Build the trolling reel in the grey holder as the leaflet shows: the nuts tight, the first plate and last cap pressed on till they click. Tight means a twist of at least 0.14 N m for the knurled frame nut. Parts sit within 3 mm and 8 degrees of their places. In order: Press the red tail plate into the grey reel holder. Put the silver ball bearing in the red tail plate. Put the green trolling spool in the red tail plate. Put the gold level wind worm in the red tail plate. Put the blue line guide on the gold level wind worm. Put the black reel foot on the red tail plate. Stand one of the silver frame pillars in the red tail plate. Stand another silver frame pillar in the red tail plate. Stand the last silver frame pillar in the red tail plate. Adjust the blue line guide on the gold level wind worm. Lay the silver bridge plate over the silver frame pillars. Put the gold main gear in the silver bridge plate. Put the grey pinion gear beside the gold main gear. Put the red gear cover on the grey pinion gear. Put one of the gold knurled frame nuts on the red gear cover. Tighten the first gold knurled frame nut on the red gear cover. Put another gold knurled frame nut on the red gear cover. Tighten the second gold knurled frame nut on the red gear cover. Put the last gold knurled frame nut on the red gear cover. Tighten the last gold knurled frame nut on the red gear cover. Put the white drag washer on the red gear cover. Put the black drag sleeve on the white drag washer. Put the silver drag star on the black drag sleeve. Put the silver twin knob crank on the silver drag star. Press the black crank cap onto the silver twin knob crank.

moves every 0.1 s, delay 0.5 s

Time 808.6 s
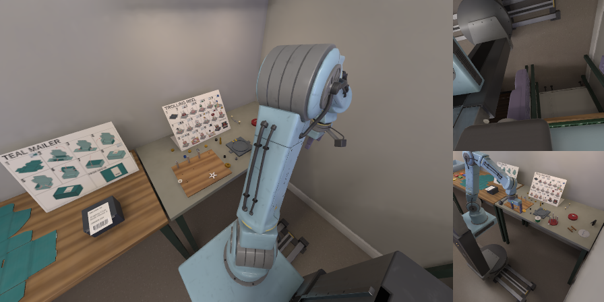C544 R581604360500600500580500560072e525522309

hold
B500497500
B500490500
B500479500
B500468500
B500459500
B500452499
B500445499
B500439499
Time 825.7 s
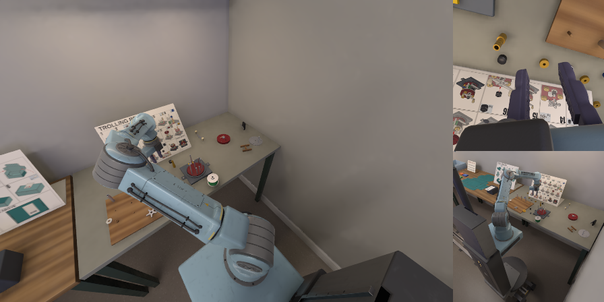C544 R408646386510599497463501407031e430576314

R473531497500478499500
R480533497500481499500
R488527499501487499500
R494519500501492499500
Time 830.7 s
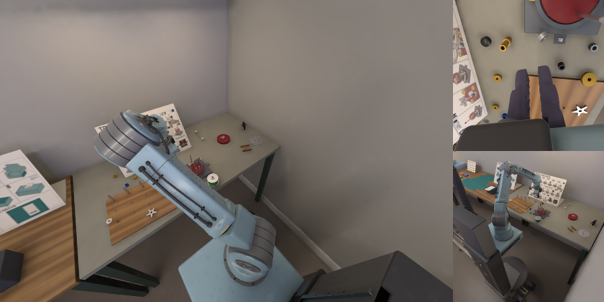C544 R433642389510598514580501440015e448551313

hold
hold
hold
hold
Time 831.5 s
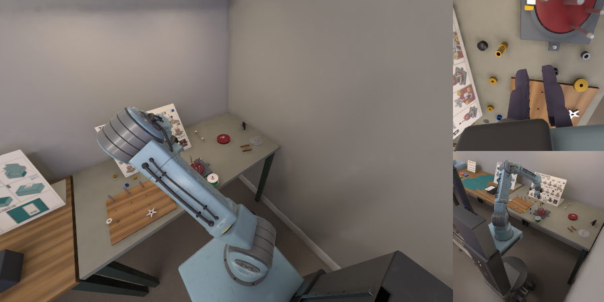C544 R433642389510598514580501440015e448551313

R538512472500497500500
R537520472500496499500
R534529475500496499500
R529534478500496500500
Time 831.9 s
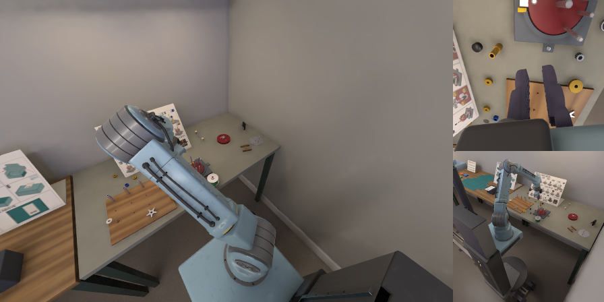C544 R438642385510598515581501441022e452546310

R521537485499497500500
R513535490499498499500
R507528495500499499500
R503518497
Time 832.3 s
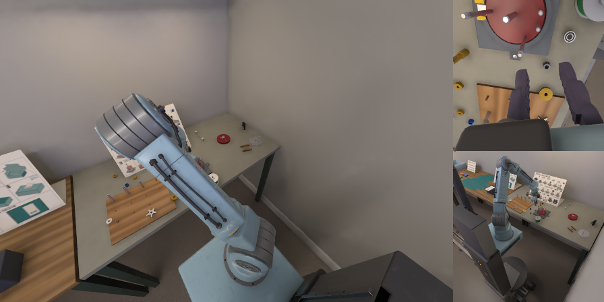C544 R454649373509598515584501446032e458541308

R501508499
R500503500
hold
hold
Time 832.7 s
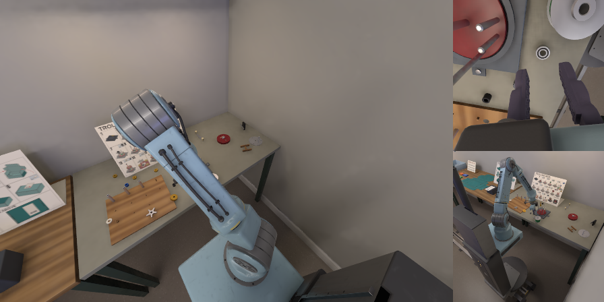C544 R462664366509598515586500449032e458544317

R499503500500499500500
R499507500
R500512500
R500514500
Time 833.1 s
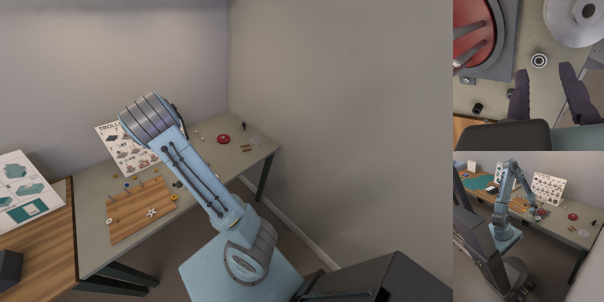C544 R463667366509598516586500449032e458546319

R500514500
R500512500
R500507499
R501504500
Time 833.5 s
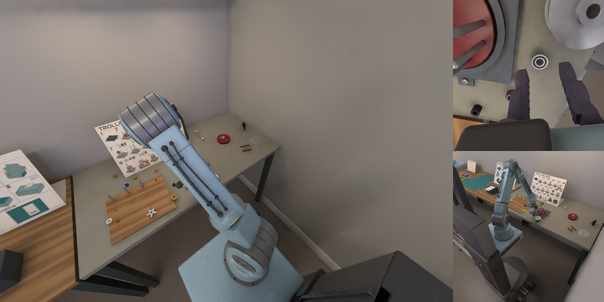C544 R463669366509598516587500450032e458547322

R501503499
R501501499
hold
hold
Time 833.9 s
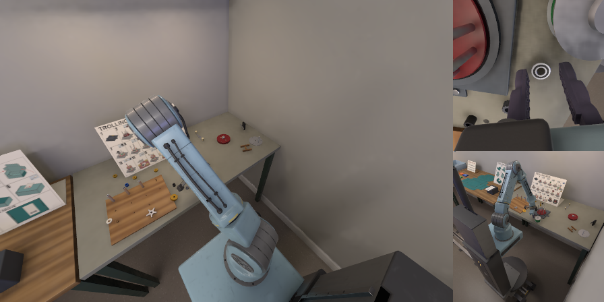C544 R463675366509598516587500450032e457550326

R500500500500500500483
hold
hold
hold
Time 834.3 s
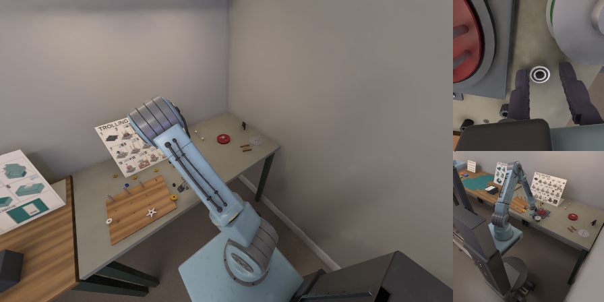C544 R463676366509598516587500450032e457551326

hold
hold
hold
R500500500500500500490
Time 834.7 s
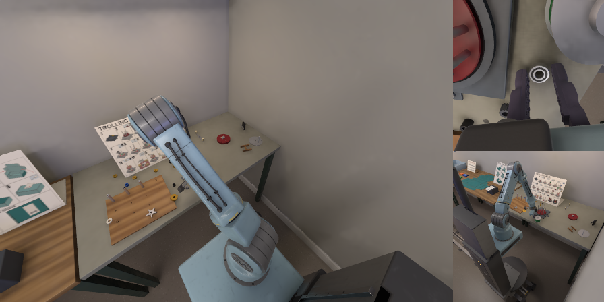C544 R463676366509598516587500450021e457550326

hold
hold
hold
hold
R500487500
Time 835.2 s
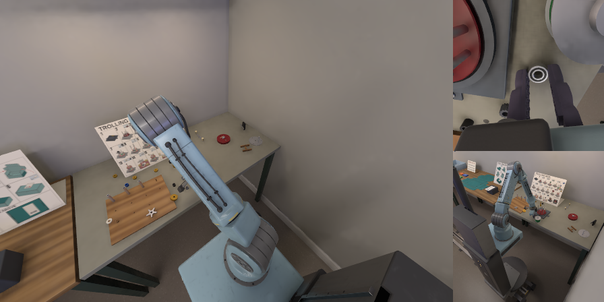C544 R463676366509598516587500450021e457550326

R500473501500499500500
R498459504500498500500
R496451509500496500500
R493449516500495500500
R490455524500495500500
